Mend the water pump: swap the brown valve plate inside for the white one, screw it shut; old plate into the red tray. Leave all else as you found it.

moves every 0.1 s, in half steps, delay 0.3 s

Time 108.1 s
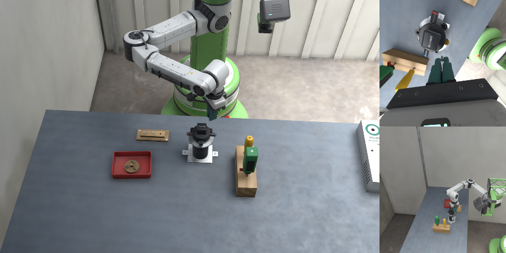C552 R524826514500600501453499588008e454776556

hold
hold
hold
hold
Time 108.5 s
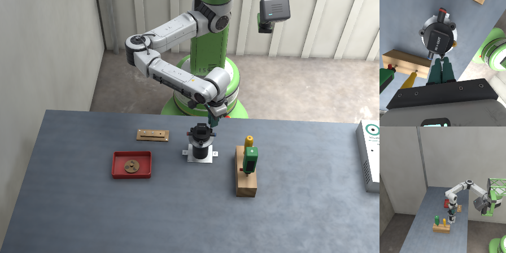C552 R525831510500600500453500588008e455779554

R501502502
R501506502
R502508499
R502510499
R500510500
R501510502
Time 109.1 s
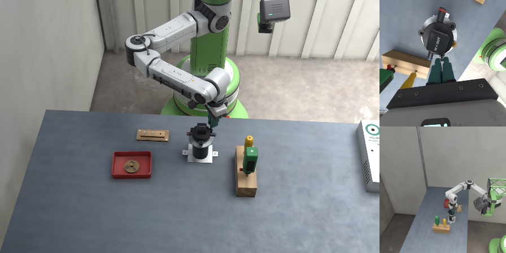C552 R525832510500600500453500588008e455779554

R501508502
R500510500
R500510500
R500510500
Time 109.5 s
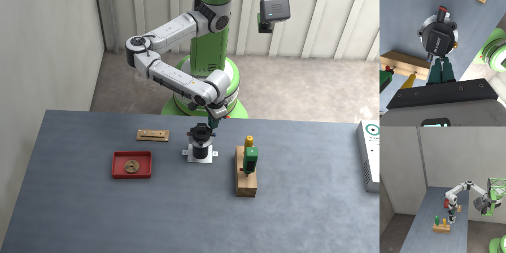C552 R525834510500600500453500588008e455780554

R500510500
R500510500
R500506500
hold
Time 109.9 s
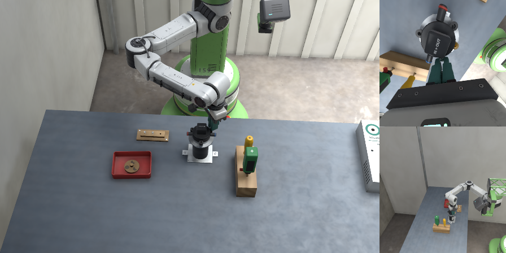C552 R525836510500600500453500588008e455782553

R500500500
hold
hold
R501500502500500500513
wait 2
R500500500
hold
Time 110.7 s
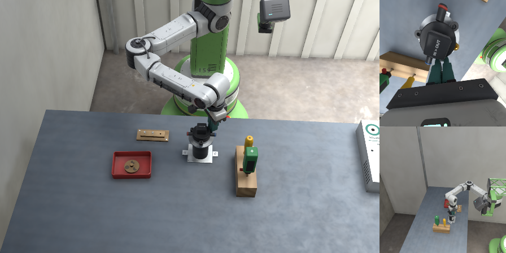C552 R525838510500600500453500588008e455782554

hold
R501488502498498501500
R499470503
R495458518497492502500
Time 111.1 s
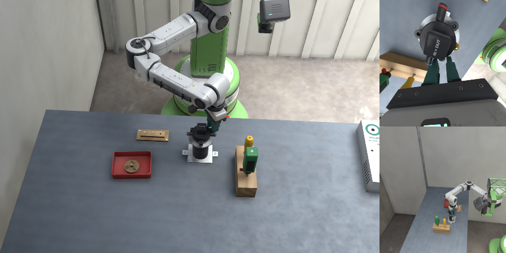C552 R525838510500600500453500588021e455782553

R485458543493482507500
R474468570489474509500
R463484589489468509500
R450500595489464509500e445502584
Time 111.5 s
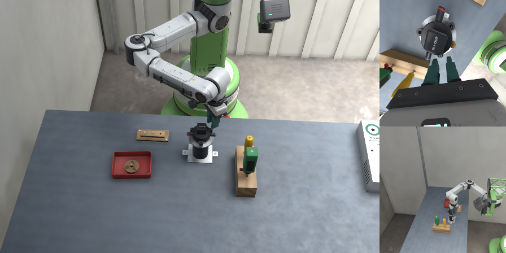C552 R524832512499600498449501586021e455779554

R439512593490464507500e440516606
R427524579493464504500
R416534562497464502500
R408542541498464501500
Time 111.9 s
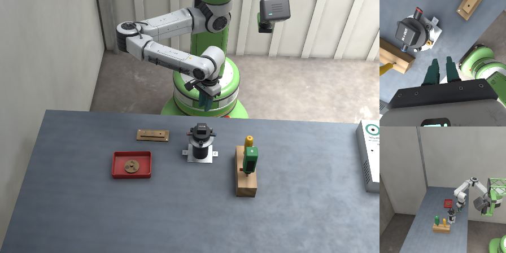C552 R516829531493599489430503572021e446775568

R402548519500464500500
R402552497503464501500
R403554480507464500500
R409554467509464499500
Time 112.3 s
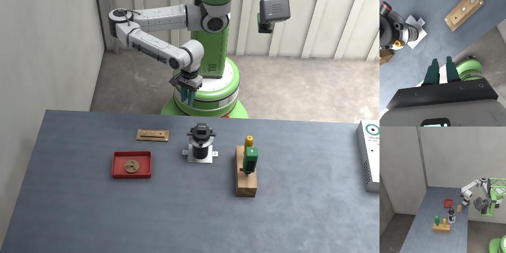C552 R498837542495599484414504551021e435783597

R414556456512462500500
R423558452513464501500
R435560452514466503500
R454558463512474504500
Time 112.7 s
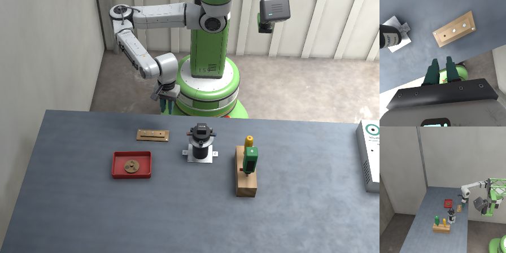C552 R478848537500599489404503528021e433790613

R477554479508484502500
R493544493506492501500
R499530498
R502516499
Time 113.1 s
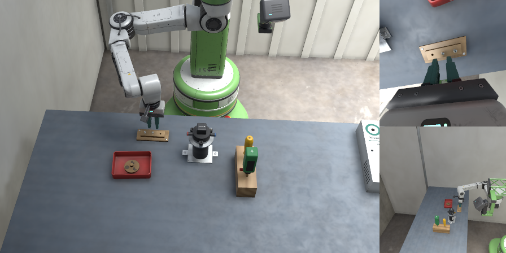C552 R466861529500600499400500507021e434794607

R500506500
hold
hold
hold
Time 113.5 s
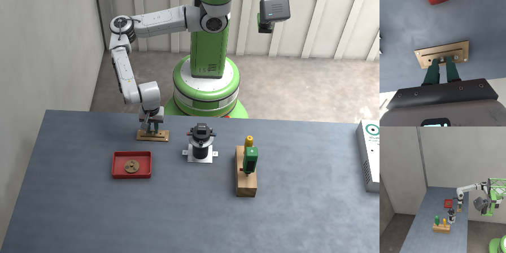C552 R465867528500600500400500504021e434797604

R500498500500500500479
hold
hold
hold
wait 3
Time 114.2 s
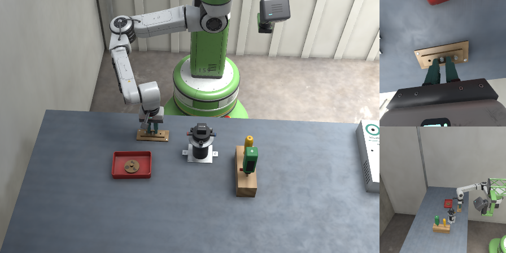C552 R465867528500600500400500504014e435797604

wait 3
R500482500
R502466499500498500500
R508456497498490501500
R516454495500478500500e500480488
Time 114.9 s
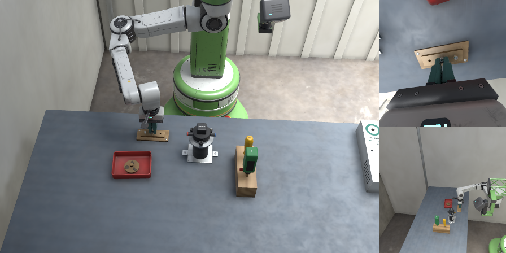C552 R465867528500600500400500504008e435797604

R527448490500470500500
R535446484500464500500
R543446481500462500500
R546448479500462500500
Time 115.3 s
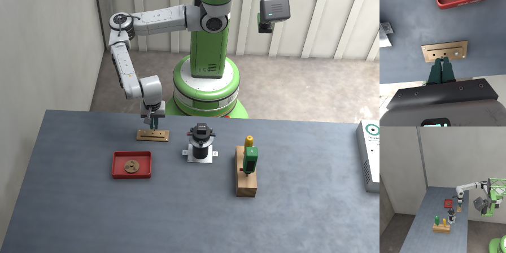C552 R467857528500600500400500494008e434793603

R550448477500462500500
R551450476500462500500
R551452476500462500500
R552456478502460499500
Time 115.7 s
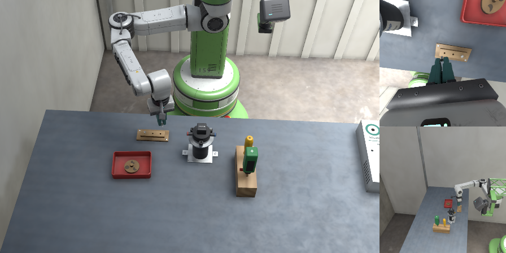C552 R475847524500600500404500470008e435786596

R554456477500460500500
R556458475500462500500
R557462474500462500500
R557468474500464500500
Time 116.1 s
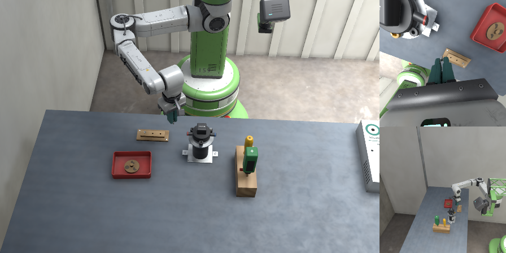C552 R487836518500600500419500441008e438781586

R551480476499468498500
R543494481499474498500
R524512489500482500500
R509520496500490500500
